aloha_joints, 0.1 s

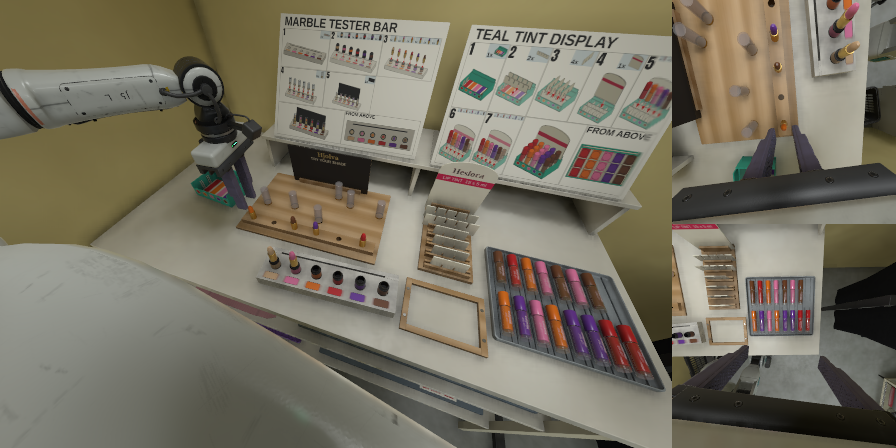R joints 124 58 -99 100 -68 107 -136, 420 -310 1131, 0 0 -100, 0 -100 0, 128. L joints 120 78 -123 105 -85 85 -52, 405 431 941, 0 0 -100, -97 -23 0, 30. Torso joints 369. Base. Head 28 49. Camera 138 36 1335, 57 31 -76, 47 -88 0
[2.088, 1.361, -2.143, 1.836, -1.487, 1.480, -0.899, 0.24, 2.172, 1.010, -1.720, 1.738, -1.189, 1.871, -2.378, 1.00, 0.369, 0.000, 0.000, 0.000, 0.489, 0.862]

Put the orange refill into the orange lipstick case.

[2.072, 1.360, -2.147, 1.836, -1.495, 1.462, -0.898, 0.24, 2.172, 1.009, -1.720, 1.737, -1.189, 1.871, -2.378, 1.00, 0.369, 0.000, 0.000, 0.000, 0.489, 0.862]
